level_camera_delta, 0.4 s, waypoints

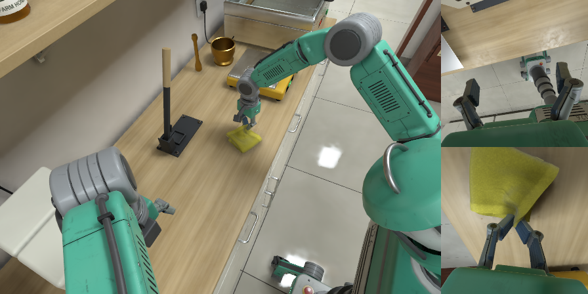R 72 793 690, 0 100 0, -70 0 71, 3. L -154 480 145, 0 100 0, 48 0 88, 116. Base. Camera 828, -4 80 60, 100 4 0

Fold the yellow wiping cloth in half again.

R506508505500500500497 L500500500 B500500500
